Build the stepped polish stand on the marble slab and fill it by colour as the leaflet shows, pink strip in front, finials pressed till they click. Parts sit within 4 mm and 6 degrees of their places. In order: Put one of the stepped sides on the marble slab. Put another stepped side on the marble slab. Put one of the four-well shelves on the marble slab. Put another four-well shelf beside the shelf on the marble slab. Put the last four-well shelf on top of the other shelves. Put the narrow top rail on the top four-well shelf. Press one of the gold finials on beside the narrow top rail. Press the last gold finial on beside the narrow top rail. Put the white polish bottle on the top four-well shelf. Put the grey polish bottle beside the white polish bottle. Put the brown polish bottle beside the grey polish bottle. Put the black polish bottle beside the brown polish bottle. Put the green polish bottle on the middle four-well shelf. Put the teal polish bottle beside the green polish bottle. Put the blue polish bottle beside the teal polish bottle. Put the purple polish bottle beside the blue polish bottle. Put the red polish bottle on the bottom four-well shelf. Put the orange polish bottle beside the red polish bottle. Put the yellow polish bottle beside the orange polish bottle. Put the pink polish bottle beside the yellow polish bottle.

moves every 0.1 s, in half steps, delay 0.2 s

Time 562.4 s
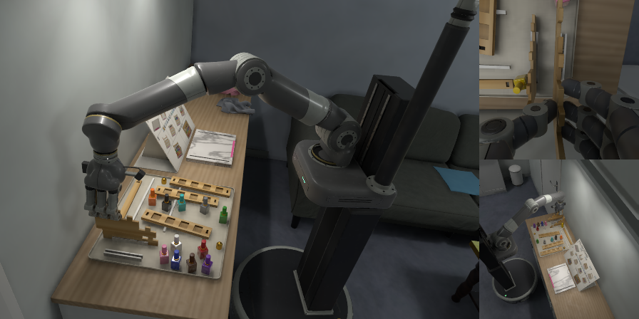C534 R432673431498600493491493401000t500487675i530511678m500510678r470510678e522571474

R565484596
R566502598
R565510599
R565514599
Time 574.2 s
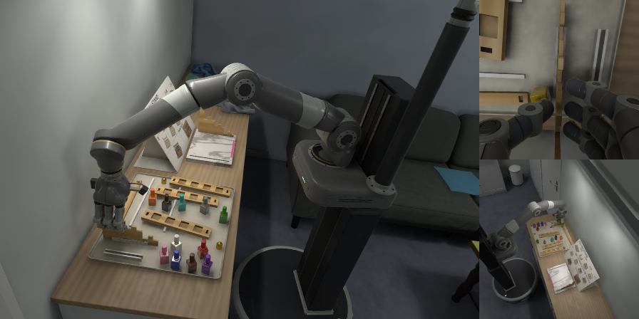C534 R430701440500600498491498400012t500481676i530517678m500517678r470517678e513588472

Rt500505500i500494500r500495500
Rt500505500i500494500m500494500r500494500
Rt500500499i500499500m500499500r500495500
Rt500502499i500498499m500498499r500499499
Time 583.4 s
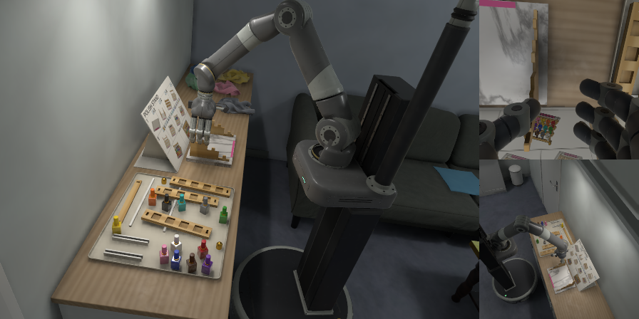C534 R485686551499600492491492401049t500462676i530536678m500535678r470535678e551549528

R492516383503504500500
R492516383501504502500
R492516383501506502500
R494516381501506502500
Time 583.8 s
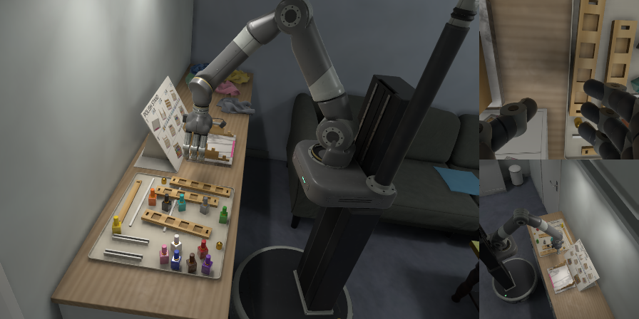C534 R483689525498600495488494401053t500461676i530538678m500537678r470537678e548546516

R493516380501504502500e482498437
R491516381501504502500e482502433
R492516383501504502500
R494516381501504502500
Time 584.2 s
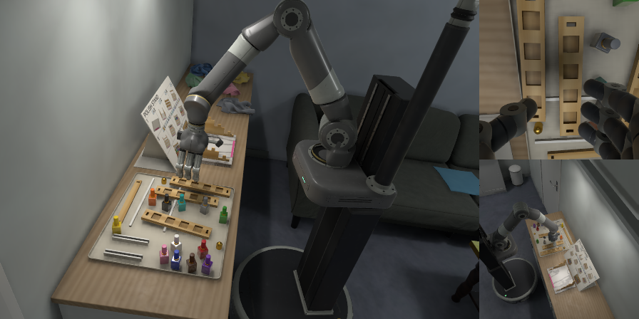C534 R481693499497600496484496401053t500461676i530538678m500537678r470537678e544546502

R492516383500504503500
R494518384500504503500
R494526397501502502500
R493534415501502502500
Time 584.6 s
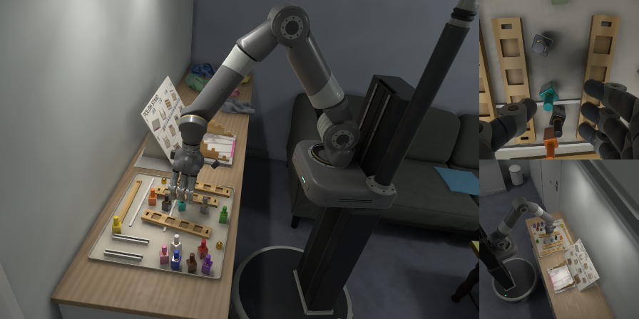C534 R479697473495600497480497402053t500461676i530538678m500537678r470537678e540549487

R497540448
R499538480
R500522497
hold
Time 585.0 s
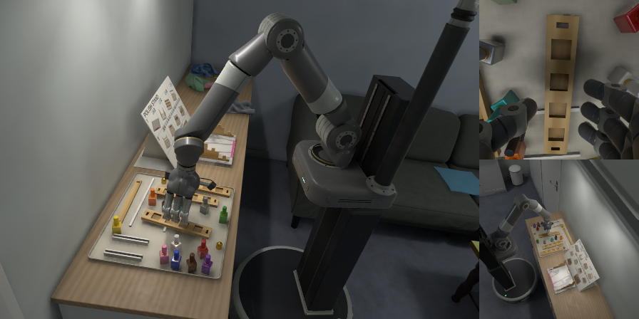C534 R479705460495600499479498402054t500461676i530538678m500537678r470537678e535555478

hold
R501514502
R501528502
R500538500
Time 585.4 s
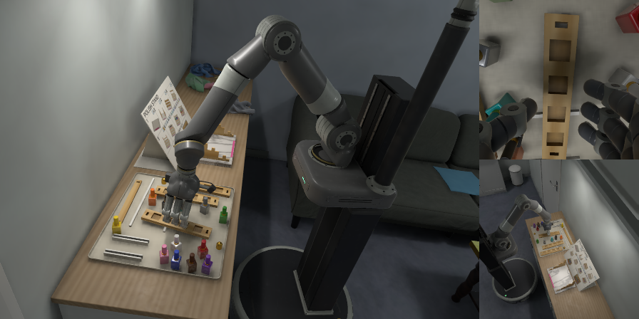C534 R479708460495600498480497402054t500461676i530538678m500537678r470537678e534556478

R499540498
R500534500
R500522500
R501510502
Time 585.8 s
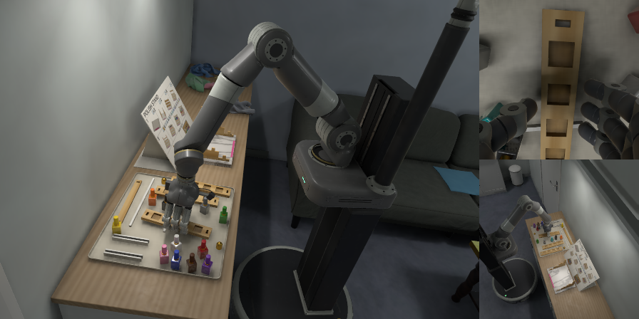C534 R478716460495600498480497402054t500461676i530538678m500537678r470537678e529561477

hold
R500500500
hold
Rt500504500i500495500m500495500r500496500
R500502500t500505500i500494500r500495500
Rt500505500m500494500
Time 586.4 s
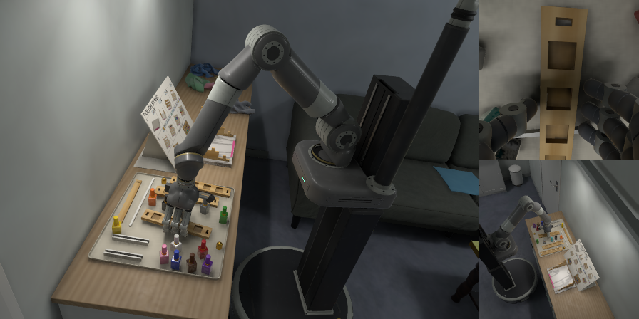C534 R479717460495600498480497402053t500461676i530538678m500537678r470537678e528562477

R500502500t500505500i500494500m500494500r500495500
Rt500505500i500494500m500494500r500495500
Rt500500499i500499500m500499500
Rt500506499i500497499m500497499r500499500
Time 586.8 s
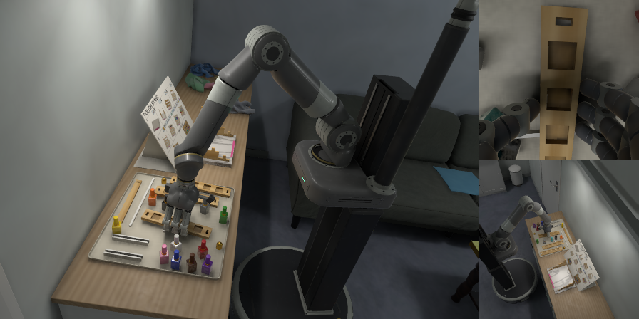C534 R479717460495600498480497402043t500465676i530531679m500531679r470531678e528562477

Rt500516496i500493498m500493498r500494499
R501498502t500525492i500488496m500488496r500490497
R500480500t500526491i500486496m500486496r500488496
R500456500501502502500t500526491i500485496m500485496r500486496
R502426509501506502500
R506408521500512500500
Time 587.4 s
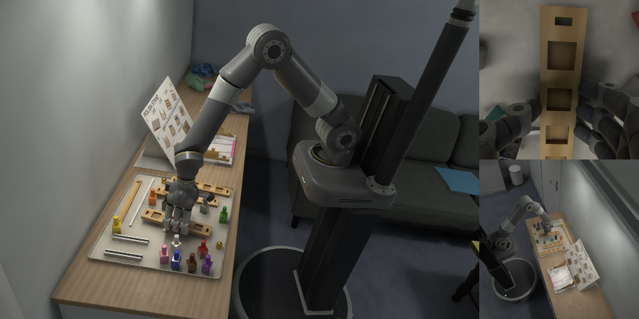C534 R479710460494600499478497402040t500467676i530530678m500530678r470530678e531559477

R512406547499518498500
R519416572500524497500
R526436592500526497500
R529458605500528497500
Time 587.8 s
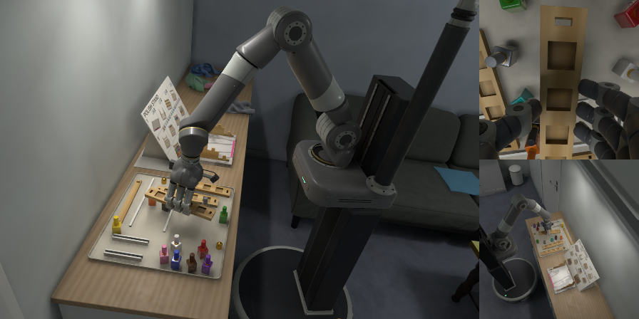C534 R482691472494600499464497407040t500467676i530530678m500530678r470530678e545546484

R529470613500530497500
R529476613499532498500
R531476614499532498500e530482530
R532476613500534497500
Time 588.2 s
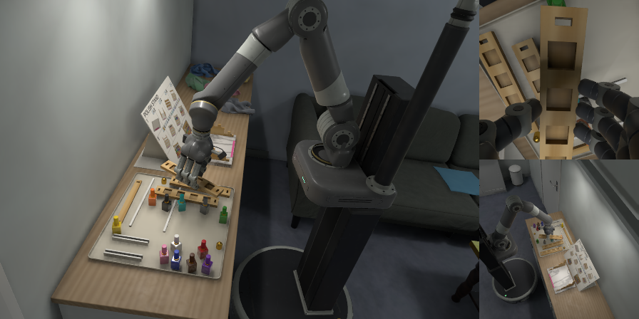C534 R488685494494600499446497416040t500467676i530530678m500530678r470530678e554539493

R531478611500534497500
R531478611500534497500
R531476611500536497500
R529476613500536500500
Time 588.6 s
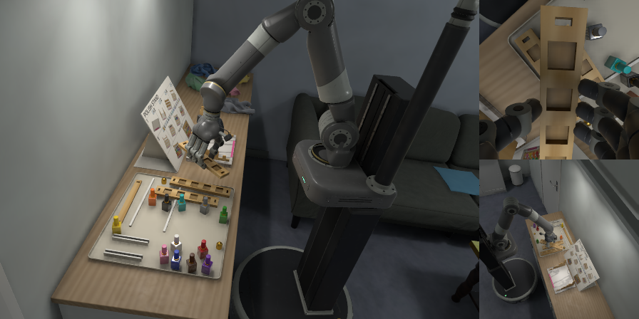C534 R495680519496600500426497433040t500467676i530530678m500530678r470530678e560537500

R529476613500534500500
R531478611500534497500
R531478611500534497500
R531480611499534498500
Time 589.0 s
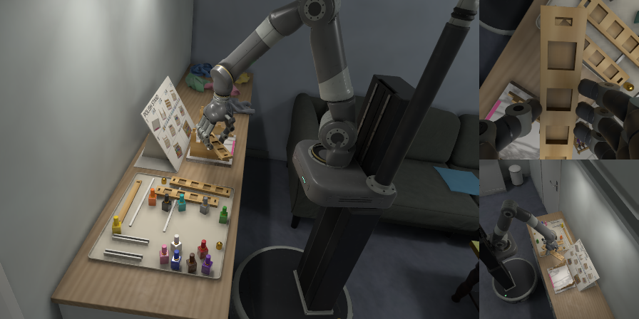C534 R503674547497600500409497458040t500467676i530530678m500530678r470530678e563536506

R531488614500532500500
R531502614500532500500
R530524607500530500500
R528544601500528500500
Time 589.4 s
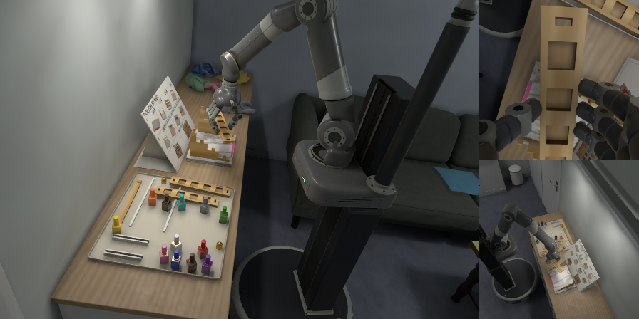C534 R509672569497600500402497479040t500467676i530530678m500530678r470530678e562538515

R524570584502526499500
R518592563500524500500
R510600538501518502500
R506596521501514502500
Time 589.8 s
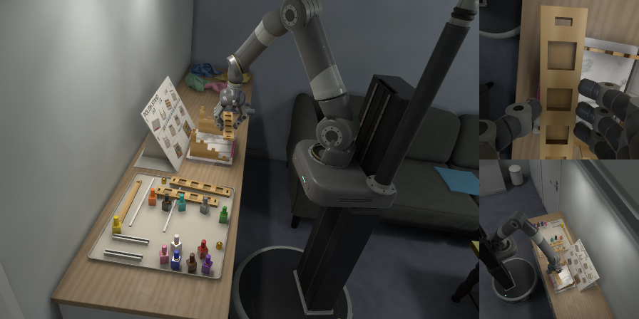C534 R514687588498600499400498500040t500467676i530530678m500530678r470530678e553548529

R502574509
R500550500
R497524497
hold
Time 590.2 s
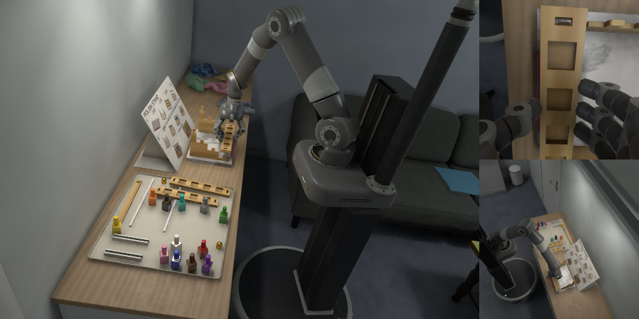C534 R515704591497600499400497506036t500469675i530529678m500529678r470529677e547558538

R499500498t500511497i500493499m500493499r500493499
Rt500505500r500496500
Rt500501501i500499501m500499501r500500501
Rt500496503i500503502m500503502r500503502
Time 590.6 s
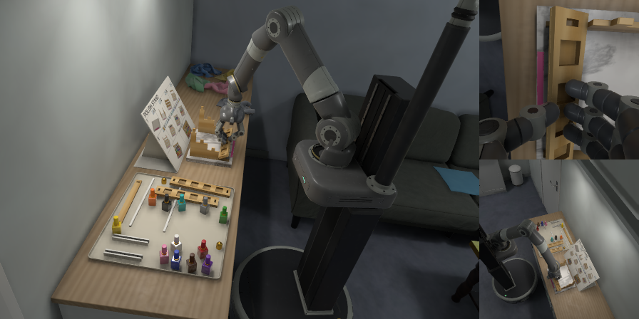C534 R515705591497600500400497507002t500489669i530514674m500514674r470515674e546558538

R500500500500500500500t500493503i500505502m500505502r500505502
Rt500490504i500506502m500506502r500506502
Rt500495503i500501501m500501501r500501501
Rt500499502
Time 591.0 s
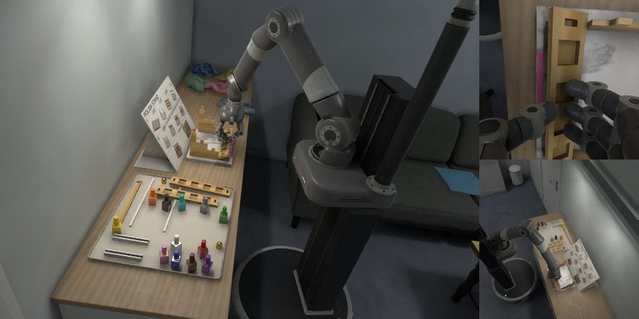C534 R515705591497600500400497506013t500482673i530518677m500518677r470520677e547558538

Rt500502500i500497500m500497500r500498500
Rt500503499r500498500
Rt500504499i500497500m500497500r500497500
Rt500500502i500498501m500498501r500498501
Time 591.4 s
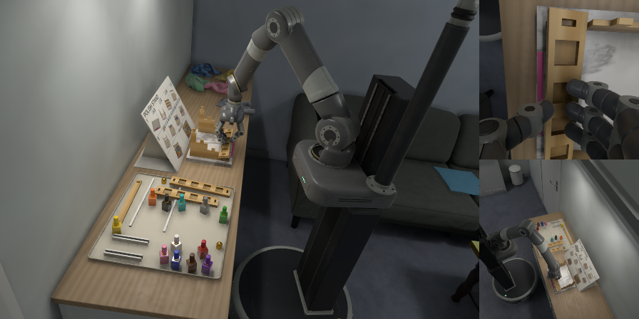C534 R515705591497600500400497506010t500483674i530516677m500516677r470518677e547558538

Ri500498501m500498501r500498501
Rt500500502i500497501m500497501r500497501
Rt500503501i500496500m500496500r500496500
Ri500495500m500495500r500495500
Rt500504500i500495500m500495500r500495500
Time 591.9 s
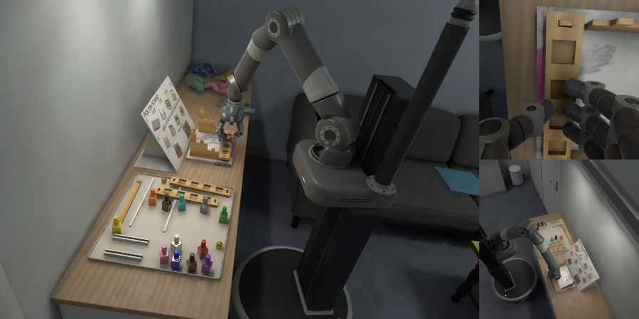C534 R515705591497600500400497506006t500484676i530513678m500513678r470515678e547558538

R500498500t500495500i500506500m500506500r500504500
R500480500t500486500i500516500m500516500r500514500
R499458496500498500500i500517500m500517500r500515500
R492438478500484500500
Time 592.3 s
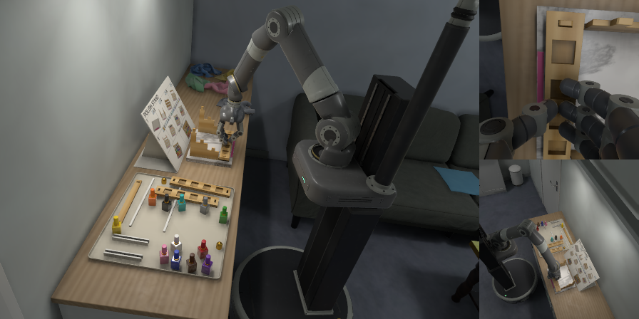C534 R515703591497600500400497506010t500482676i530515678m500515678r470516678e547557537

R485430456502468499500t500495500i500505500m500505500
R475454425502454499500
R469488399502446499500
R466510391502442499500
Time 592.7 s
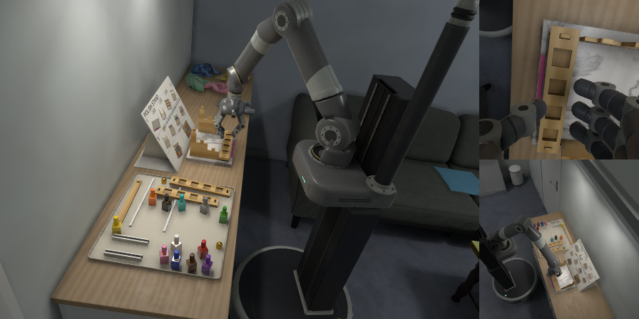C534 R512690581497600500401497484031t500472676i530526678m500526678r470526678e553548528

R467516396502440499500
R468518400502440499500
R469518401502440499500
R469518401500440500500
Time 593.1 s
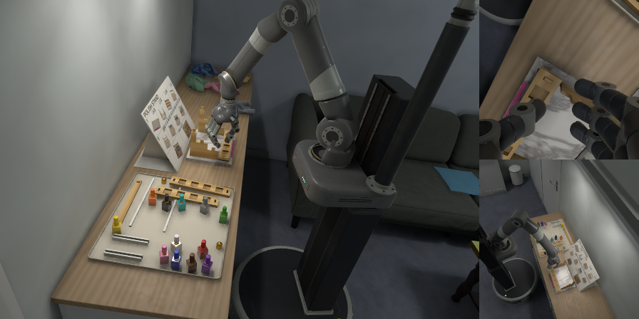C534 R505693558498600501419499442032t500472676i530527678m500527678r470526678e552545520

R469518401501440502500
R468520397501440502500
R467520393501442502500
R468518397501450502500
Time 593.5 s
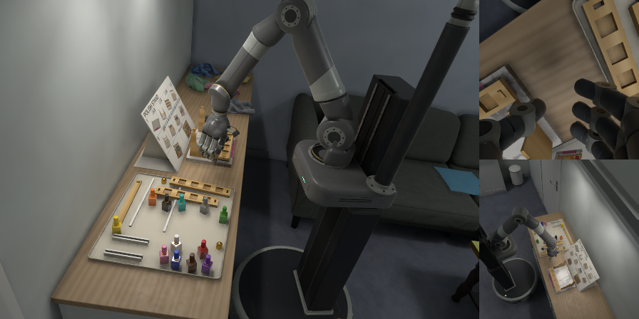C534 R498698535497600501454499411032t500472676i530527678m500527678r470526678e549545514

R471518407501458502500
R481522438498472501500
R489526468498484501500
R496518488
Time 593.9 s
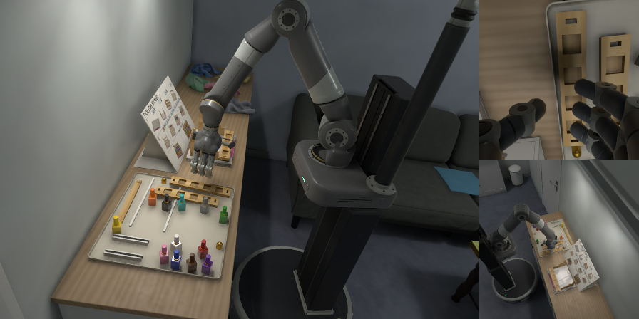C534 R492701517496600501483500402032t500472676i530527678m500527678r470526678e543548508

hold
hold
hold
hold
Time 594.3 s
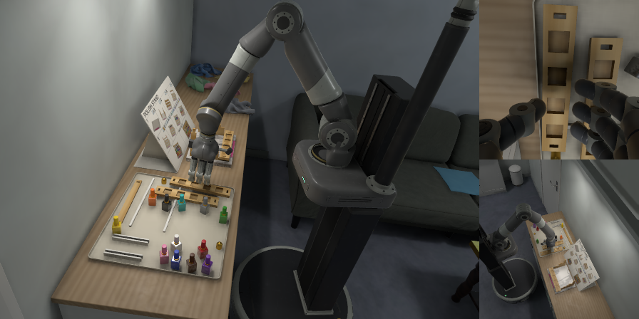C534 R491704514496600501487500401032t500472676i530527678m500527678r470526678e542549508

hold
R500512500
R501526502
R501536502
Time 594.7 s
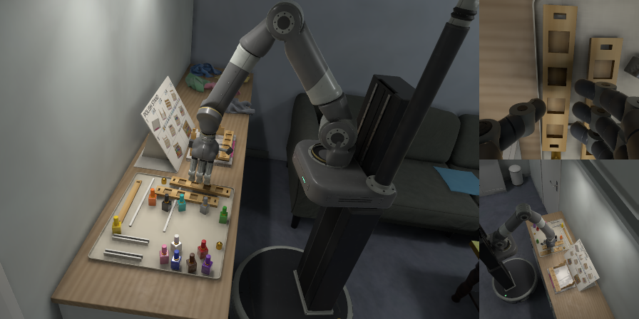C534 R491705514496600500487500401032t500472676i530527678m500527678r470526678e541550508

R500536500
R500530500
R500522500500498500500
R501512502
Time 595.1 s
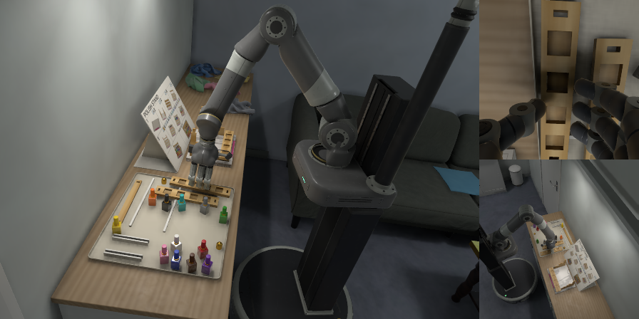C534 R491713515496600500487500401032t500472676i530527678m500527678r470526678e536554509

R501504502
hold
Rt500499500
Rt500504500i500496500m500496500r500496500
